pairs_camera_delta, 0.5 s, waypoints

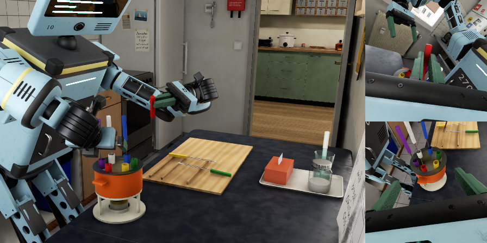R -214 66 1009, 5 27 96, 100 4 -6, 110. L -83 -59 1167, -78 21 -59, -58 -59 56, 11. Base. Camera 1369, 2 -96 -27

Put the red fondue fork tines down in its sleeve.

R: position x=+0 y=+0 z=+0 rotation rx=+0.0 ry=+0.0 rz=+0.0 | L: position x=-103 y=-20 z=-54 rotation rx=-26.4 ry=+23.2 rz=+9.6 grip=-4
